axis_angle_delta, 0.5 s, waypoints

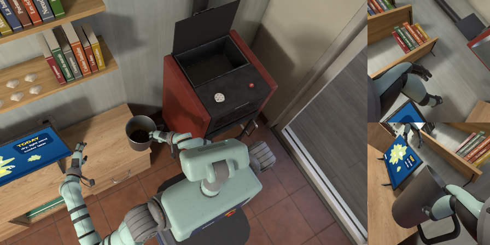R 409 24 429, 32 25 -91, 73 55 41, 0, tips 15 36 102, 19 45 105, 6 44 103. L 470 340 506, 54 -41 -73, -70 26 -67, 50, tips 12 -8 104, 20 -71 105, 5 -70 105. Camera -91 245 1810, 33 -27 -90, -48 -87 8

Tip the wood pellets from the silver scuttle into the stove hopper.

right position: 1.0 -1.7 2.0; rotation: 0.14 -0.20 0.97 5.8; thumb: 0.3 3.0 -2.0; index: -0.2 -1.0 -0.4; middle: -0.2 -1.5 -1.1
left position: -0.1 0.0 0.1; rotation: 0.42 -0.07 -0.90 0.4; gripper: 4.9; thumb: 0.0 -0.1 0.0; index: 0.0 0.0 0.0; middle: 0.0 0.1 0.0
